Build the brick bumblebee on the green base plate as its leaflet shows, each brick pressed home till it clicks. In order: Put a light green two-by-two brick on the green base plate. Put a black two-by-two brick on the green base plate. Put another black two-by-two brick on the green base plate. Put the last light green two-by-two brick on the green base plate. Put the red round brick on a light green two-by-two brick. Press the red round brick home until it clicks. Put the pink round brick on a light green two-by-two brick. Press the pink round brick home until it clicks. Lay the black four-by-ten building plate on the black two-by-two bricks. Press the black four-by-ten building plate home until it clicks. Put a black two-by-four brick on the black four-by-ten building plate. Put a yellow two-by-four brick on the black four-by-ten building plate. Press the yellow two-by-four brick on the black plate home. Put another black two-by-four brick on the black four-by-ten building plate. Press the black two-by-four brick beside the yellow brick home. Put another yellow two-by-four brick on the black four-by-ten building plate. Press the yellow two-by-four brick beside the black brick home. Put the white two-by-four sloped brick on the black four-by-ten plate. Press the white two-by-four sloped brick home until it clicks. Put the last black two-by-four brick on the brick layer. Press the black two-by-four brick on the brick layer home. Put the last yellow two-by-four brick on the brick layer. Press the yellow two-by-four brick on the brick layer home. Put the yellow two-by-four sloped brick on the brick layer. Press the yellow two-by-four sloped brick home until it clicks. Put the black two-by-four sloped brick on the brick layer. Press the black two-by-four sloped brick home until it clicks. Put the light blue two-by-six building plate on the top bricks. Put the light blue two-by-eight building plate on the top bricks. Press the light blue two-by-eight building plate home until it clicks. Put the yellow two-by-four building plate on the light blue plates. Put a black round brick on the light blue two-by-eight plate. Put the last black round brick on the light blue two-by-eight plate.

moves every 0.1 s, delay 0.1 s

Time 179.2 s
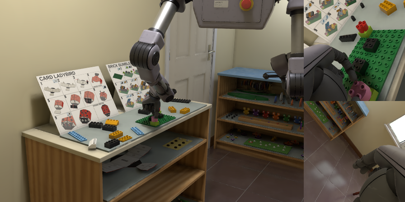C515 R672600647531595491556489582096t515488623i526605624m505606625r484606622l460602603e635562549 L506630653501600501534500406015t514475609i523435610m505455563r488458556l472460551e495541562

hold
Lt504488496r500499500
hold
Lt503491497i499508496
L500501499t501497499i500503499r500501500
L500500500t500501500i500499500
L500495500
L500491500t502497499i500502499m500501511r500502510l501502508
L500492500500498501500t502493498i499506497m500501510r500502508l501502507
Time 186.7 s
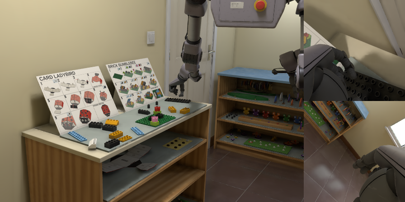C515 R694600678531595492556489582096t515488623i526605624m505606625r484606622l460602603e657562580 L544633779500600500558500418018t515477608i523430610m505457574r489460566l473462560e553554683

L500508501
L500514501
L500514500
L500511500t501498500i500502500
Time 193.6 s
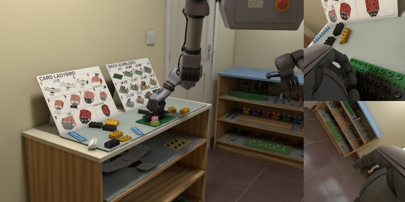C515 R672600656532595500532489594096t515488623i526605624m505606625r484606622l460602603e663562552 L509631675500600500593500537001t516465606i522442606m505457570r489460562l473462556e543562606

L503516497t500501501i500499501m500500502r500500501l500500501
L504521493t501499501i500501501
L505519493t501496501i500503500m500500498r500500498l500500498
L505516493t501494501i500504501m500500497r500500497
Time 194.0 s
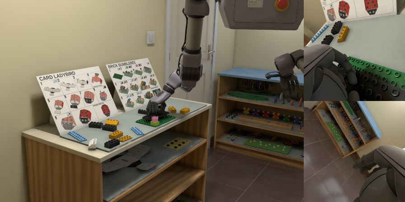C515 R672600657532595500532489594096t515488623i526605624m505606625r484606622l460602603e663562552 L509633676499600501593500537003t515467605i522441606m505457574r489460566l473462560e544561607

L503508495t501493501i499505501m500500497l500500497
L500498497t501496502i500502502m500500497r500500497l500500498
L498493498t500499502i500499502m500500497r500500497l500500498
L498491500t499503502i500496502m500500497l500500498
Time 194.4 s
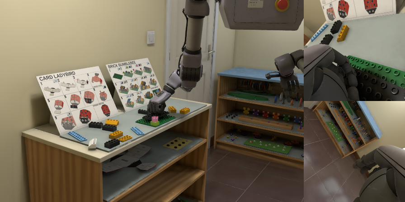C515 R672600657532595500532489594096t515488623i526605624m505606625r484606622l460602603e663562552 L509633676500600501593500537000t517461605i522447606m505457571r489460562l473462557e543562607

L499493501t499507503i501493503m500500505r500500505l500500503
Ll500500504
hold
hold
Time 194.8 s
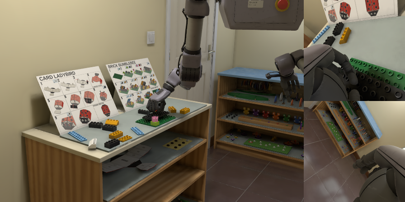C515 R672600656532595500532489594096t515488623i526605624m505606625r484606622l460602603e663562552 L509631675500600500593500537002t516466608i522440609m505457573r489460565l473462558e543562606

Lt500501500
R500500500
L500498500
L500496500
L500495500
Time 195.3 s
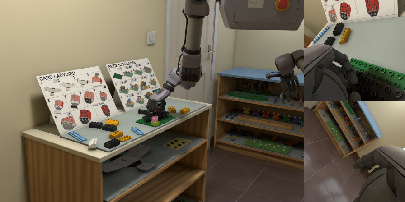C515 R672600656532595500532489594096t515488623i526605624m505606625r484606622l460602603e663562552 L509630675500600500593500537005t515468608i522439609m505457575r489460566l473462559e543562606

L499495499t500502500i500498500
L493497495t500505500i500495500
L485499489500499500500t500508500i501492500
L472500479500498500500t500507500i501493500
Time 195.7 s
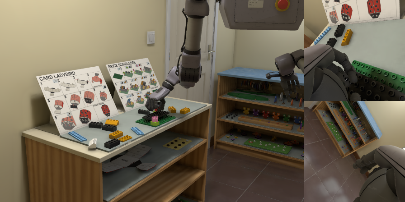C515 R672600656532595500532489594096t515488623i526605624m505606625r484606622l460602603e663562552 L507628674500600500593500537009t515471608i522436609m505457575r489460566l473462559e542562605

L462500472500497500500
L454500466500497500500i500498500
L452500465500497500500
L452500465500497500500
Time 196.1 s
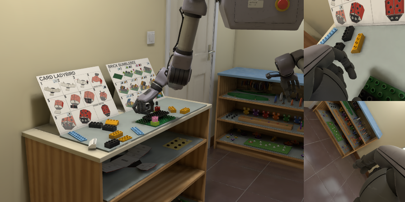C515 R672600656532595500532489594096t515488623i526605624m505606625r484606622l460602603e663562552 L490628662500600500591500541018t515477608i523430609m505457575r489460566l473462559e530563595

L452500465500497500500
L451500464500497500500
L452500465499497500500
L454500467499497500500
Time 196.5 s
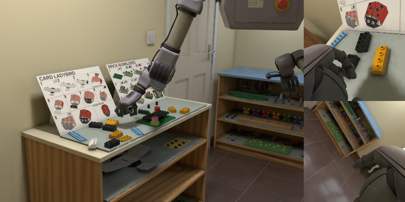C515 R672600656531595500532489594096t515488623i526605624m505606625r484606622l460602603e663562552 L470629647500600500589500545018t515477608i523430609m505457575r489460566l473462559e512559583

L457500469500497500500
L467501475
L479502484
L491502493
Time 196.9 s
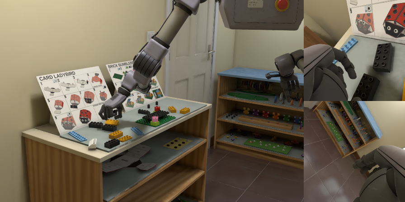C515 R672600656531595500532489594096t515488623i526605624m505606625r484606622l460602603e663562552 L453629636501600500588499548018t515477608i523430609m505457575r489460566l473462559e498551575

hold
hold
hold
L501510501500499501500
L502518501
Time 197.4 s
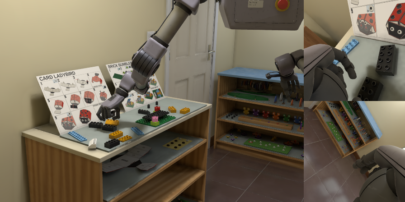C515 R672600656532595500532489594096t515488623i526605624m505606625r484606622l460602603e663562552 L452629635500600500588500548018t515477608i523430609m505457575r489460566l473462559e496549574

L502518500
L500511500t500498500i500501500
L499506500t500495500i499505500
hold
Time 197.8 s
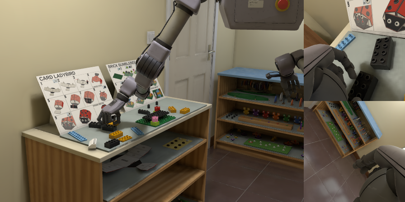C515 R672600656532595500532489594096t515488623i526605624m505606625r484606622l460602603e663562552 L452636635500600500587500549018t515476608i523430609m505457575r489460566l473462559e501553577

Li499505500
L500501499t501500499i500502499m500500499
Lt501498498i500504498m500500498r500500498l500500499
L501499500t501496498i500504498m500500497r500500497l500500498
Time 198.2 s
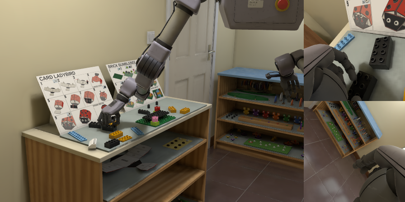C515 R672600656532595500532489594096t515488623i526605624m505606625r484606622l460602603e663562552 L452636635499600500587500549014t515475608i523434610m505457574r489460566l473462559e501553577

L502490501m500500497l500500497
L505480503500501500500t501495499i500505499m500500497r500500497
L515474511500502500500t501494498i500506498m500500497l500500498
L527475519500502500500t501493498m500500497r500500497l500499498
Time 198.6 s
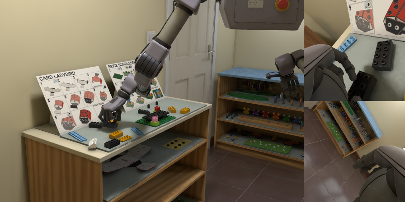C515 R672600656532595500532489594096t515488623i526605624m505606625r484606622l460602603e663562552 L454631636499600500588500548014t515475608i523434610m505457570r489460562l473462556e499552575

L539482527500503499500t501492498i500507497m500500497r500499498
L546492531500504499500
L549498533500504500500t501491497i499509496m500499498r500499498l500499498
L549500533500504500500
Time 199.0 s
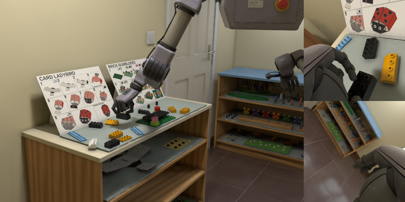C515 R672600656532595500532489594096t515488623i526605624m505606625r484606622l460602603e663562552 L471624647500600500590500544014t515474609i523434610m505456567r488459560l473461555e507556578

L548500532500504500500t501489496i499510495m500499498r500499498l500499498
L548501532500504500500
L547501532500504499500t502488496i499511495m500500498r500499498l500500498
L544500530500504499500
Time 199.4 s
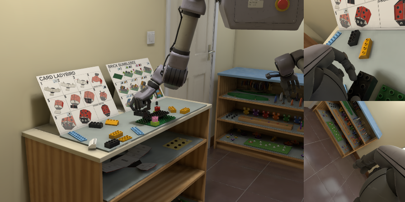C515 R672600656532595500532489594096t515488623i526605624m505606625r484606622l460602603e663562552 L491624660500600500592500538014t514474608i523434610m505455565r488458558l472460552e525563589

L533500523
L520502513501501500500
L509504506
L502504501
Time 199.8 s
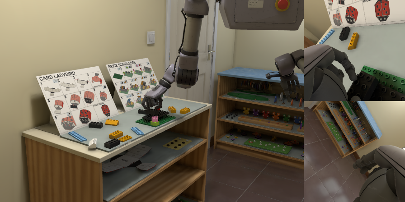C515 R672600656532595500532489594096t515488623i526605624m505606625r484606622l460602603e663562552 L504625669500600501593499536014t514474609i523434610m505456564r488457557l472461551e538564597

L500503500
Lt503488495m500499499r500500499l500499500
hold
hold
L500501499503497501500
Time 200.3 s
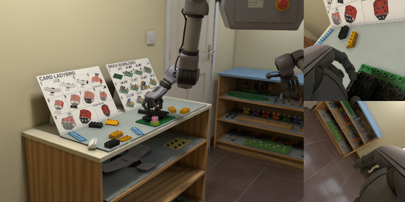C515 R672600656532595500532489594096t515488623i526605624m505606625r484606622l460602603e663562552 L504626669500600501593499535014t514474609i523434610m505455563r488457556l472460551e539564598

L501502498507495502500
hold
L501502499
L500503501
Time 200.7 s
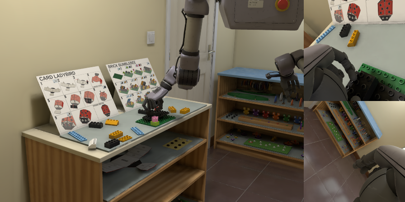C515 R672600656532595500532489594096t515488623i526605624m505606625r484606622l460602603e663562552 L504627668499600507592499540015t514474609i523434610m505455563r488457556l472460551e539564595

L500505500
L501508498
L503512497
L504515496
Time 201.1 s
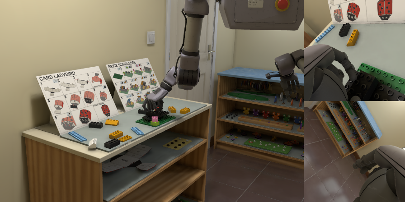C515 R672600656532595500532489594096t515488623i526605624m505606625r484606622l460602603e663562552 L504628669498600508592499540015t514474608i523434609m505455563r488457556l472460551e539564596

L505518494
L505516494
L505515494499500499500t502489498
L504515494
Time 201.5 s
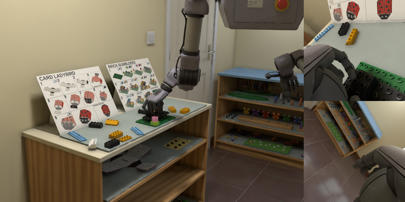C515 R672600657532595500532489594096t515488623i526605624m505606625r484606622l460602603e663562552 L504629669498600508592499540015t514474606i523433608m505455563r488457556l472460551e540564595

hold
L504514494t502492499i499509498
L503509496499500500500t501497500i500503500
L501504499t500501500i500501500
L500502500t500501500
L500500500500500500500t499500500
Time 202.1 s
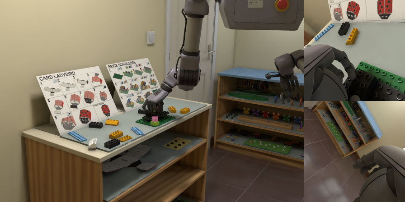C515 R672600657532595500532489594096t515488623i526605624m505606625r484606622l460602603e663562552 L505629669498600509592499540015t514474606i523433608m505455563r488457556l472460551e540564595

L500498500t500499500
L500497500t500499500
L500494500
L500491500
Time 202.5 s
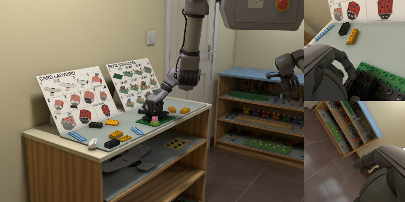C515 R672600656532595500532489594096t515488623i526605624m505606625r484606622l460602603e663562552 L505628669498600509592498540015t514474606i523433608m505455563r488457556l472460551e540564595

L499492498t500501501i500499501m500501504r500501504l500501503
L496495494t501503501i500497501m500502507r500503506l500501504
L487498482499501500500t501503502i500497502m500502507r500502508l500501504
L477499469498501500500m500500506l500501504
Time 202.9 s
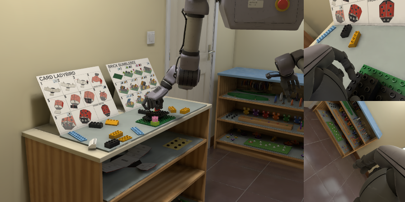C515 R672600656532595500532489594096t515488623i526605624m505606625r484606622l460602603e663562552 L504625668498600509592499540016t514475607i523432608m505456567r488459559l472461553e539564594

L468500456m500500504r500500504l500501504
L463500450498500500500m500500503l500501504
L461501446497500499500m500500502l500501502
L460500446497501499500r500500501
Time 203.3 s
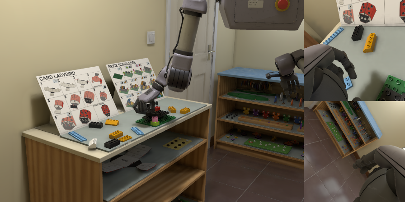C515 R672600656532595500532489594096t515488623i526605624m505606625r484606622l460602603e663562552 L492625651498600506592499539018t515477608i523430610m505457573r489460565l473462558e527563578

L461500447498501499500
L461500447498501499500
L462500448497500500500
L464500451497500500500
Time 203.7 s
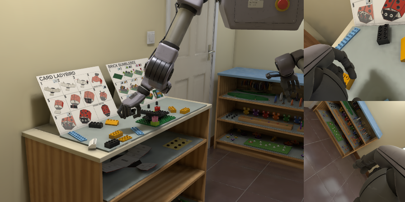C515 R672600656531595500532489594096t515488623i526605624m505606625r484606622l460602603e663562552 L475625628499600503592499538018t515477608i523430610m505456574r489460566l473462559e506552558

L474503464
L483506476499501499500
L493510490
L498512497499500500500
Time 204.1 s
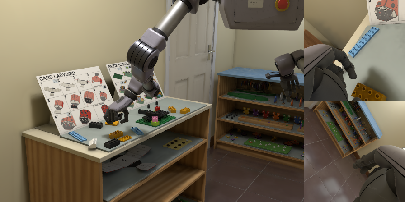C515 R672600656532595500532489594096t515488623i526605624m505606625r484606622l460602603e663562552 L463626612500600500593500538018t515477608i523430610m505456574r489460566l473462559e493539549

L501508500
hold
L499500500
hold
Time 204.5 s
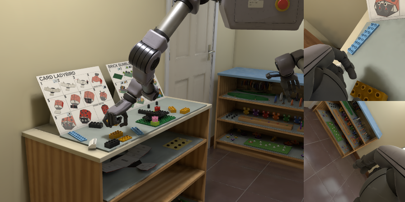C515 R672600656532595500532489594096t515488623i526605624m505606625r484606622l460602603e663562552 L462629611500600500593500538018t515477608i523430610m505456574r489460566l473462559e495541550

L500502500
L501509500
L501516500
L501516501
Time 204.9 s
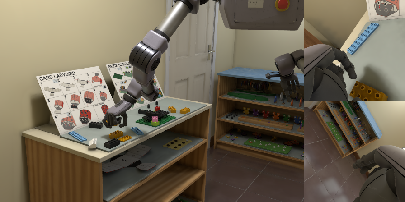C515 R672600656532595500532489594096t515488623i526605624m505606625r484606622l460602603e663562552 L462631611500600499593500537018t515477608i523430610m505456574r489460566l473462559e496542550

L500511500t500498500i500502500
L500506500t500495500i499505500
L500503500
Li499505500
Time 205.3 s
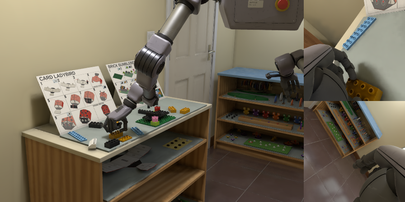C515 R672600656532595500532489594096t515488623i526605624m505606625r484606622l460602603e663562552 L462636611500600499593500538016t515475608i523432610m505456574r489460566l473462559e500546552

L500501500t501500499i500502499
Lt501498498i500504498m500500498r500500498l500500499
L500499500t501496498i499505498m500500497r500500497l500500498
L500489500m500500497
L501477501500501500500t501495499m500500497r500500497l500500498
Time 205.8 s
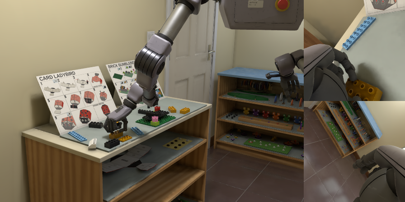C515 R672600656532595500532489594096t515488623i526605624m505606625r484606622l460602603e663562552 L462636611500600500593500538014t515475608i523434610m505456572r489460564l473462558e500546552

L505467508500505500500t501494499i500506498m500500497r500499498l500500498
L511465517500512500500t501493498i499507497m500500497r500499498
L522473533500522500500
L531484545500531500500t501491497i499509496m500500498r500499498l500499498
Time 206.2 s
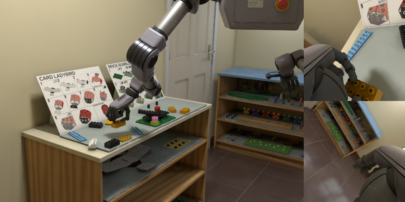C515 R672600656532595500532489594096t515488623i526605624m505606625r484606622l460602603e663562552 L466622616499600500597501526014t515475609i523435610m505456568r489459561l473462556e494539549

L538493554501537499500
L538498555500539499500t501490497i499510496m500499498r500499497l500499498
L538500557500540500500t502489496i499510495m500499498l500499498
L539501557501539500500
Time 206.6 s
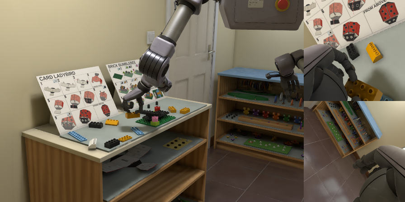C515 R672600656532595500532489594096t515488623i526605624m505606625r484606622l460602603e663562552 L481619639500600499596500472014t514475609i523435610m505456566r488458558l473461554e504548551

L539501556501539499500t503488495i499512494m500500498r500500498l500499498
L538500557501540499500
L537500557501539499500
L535501552501536499500
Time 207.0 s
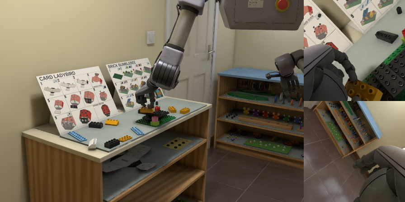C515 R672600656532595500532489594096t515488623i526605624m505606625r484606622l460602603e663562552 L498619662500600499566499425015t515475609i523435610m505455564r488458556l472460551e515557561

L527502539501527499500
L517503524500517500500
L508507511500509500500
L503508504
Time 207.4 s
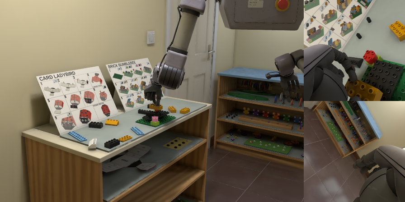C515 R672600656532595500532489594096t515488623i526605624m505606625r484606622l460602603e663562552 L508620677500600499536499407015t515475609i523435610m505455564r488458556l472460551e521561573

L500506500
hold
hold
hold
L500507500502501500500
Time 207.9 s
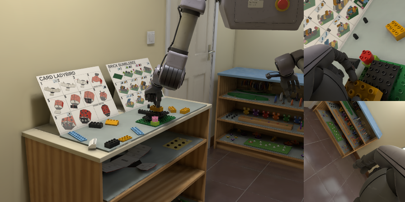C515 R672600656532595500532489594096t515488623i526605624m505606625r484606622l460602603e663562552 L508622677500600499535499406015t515475609i523435610m505455564r488458556l472460551e522561574

L500514500503502501500
L500513498
L500506498
L500505499
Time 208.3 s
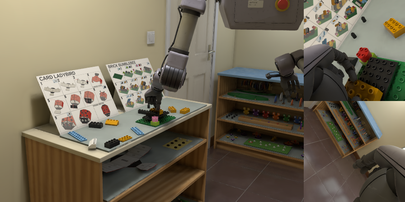C515 R672600656532595500532489594096t515488623i526605624m505606625r484606622l460602603e663562552 L508626677499600502533502406015t515475609i523435610m505455564r488458556l472460551e523562573

L500507499
L500506499
hold
hold
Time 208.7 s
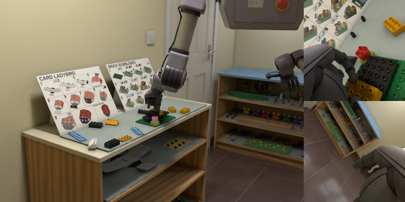C515 R672600656532595500532489594096t515488623i526605624m505606625r484606622l460602603e663562552 L508627677499600503533503406015t515475608i523434610m505455564r488458556l472460551e523562573

L500504499t501494499i499506498
L500501500500500500500t500500501i500501500
L500497500t500501500i500499500
L500494500500499500500t501498500i500502499m500501510r500502510l501502508
L500494500499496500500t501493498i499506497m500501508r500502508l501502507
L500497500498494500500t501489497i499510496m500500503r500500503l500501503
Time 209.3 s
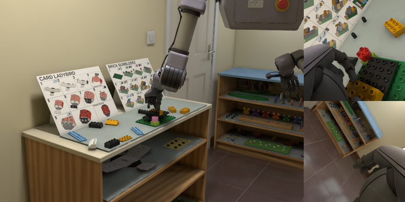C515 R672600656532595500532489594096t515488623i526605624m505606625r484606622l460602603e663562552 L508626677500600502534502406013t515474608i522435609m505457569r489460561l473462555e523562573

L501500501498496500500t500500501i500500501m500500503r500500503l500500503
L501503500t500501501i500499502l500500502
L500508498t500504501
L501514497t501497499i500505499m500499500r500500499l500500499
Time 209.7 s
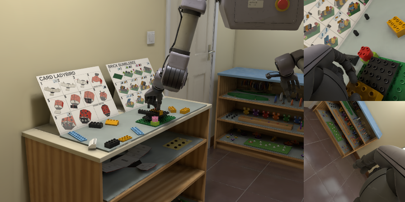C515 R672600656532595500532489594096t515488623i526605624m505606625r484606622l460602603e663562552 L508626677500600500539501408007t515470608i522439609m505457573r489460566l473462559e524562574

L502517496t500499500i500500501m500500501r500500501l500501500
L503522492t500498501i500500501r500500501
L503521490t500496501i500502500m500500498r500500499l500500499
L503518491t501493501i500504500m500500497r500500497l500500497
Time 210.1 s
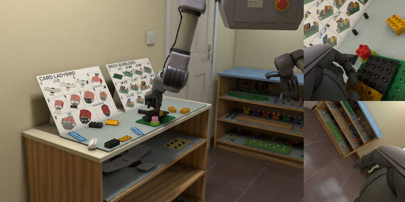C515 R672600657532595500532489594096t515488623i526605624m505606625r484606622l460602603e663562552 L508629677499600502538502408004t516468604i522442606m505457574r489460566l473463559e525562574

L502509494t501492501i500506500m500500497
L500499498m500500497r500500497l500500498
L499494502t501496502i500500502m500500497r500500497l500500498
L498491504500500500500t500500502i500497502m500500497l500500498
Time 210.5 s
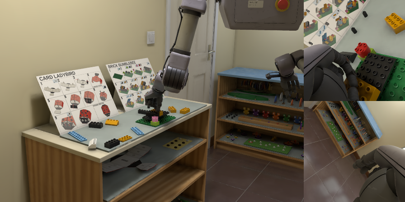C515 R672600656532595500532489594096t515488623i526605624m505606625r484606622l460602603e663562552 L508628676500600500539500408000t516461605i521448606m505456570r489460562l473463556e525562574

L499493502t499508504i501492504m500500505r500500504l500500504
Lt499508503
L500500499t499506502
hold
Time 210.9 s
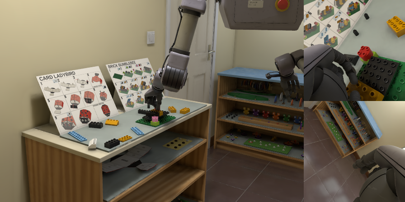C515 R672600656532595500532489594096t515488623i526605624m505606625r484606622l460602603e663562552 L508626677500600500539500408004t516467608i522440610m505457574r489460565l473463559e524562574

L500500500i500499500
R500500500
hold
L500499500
L500497500
L500495500
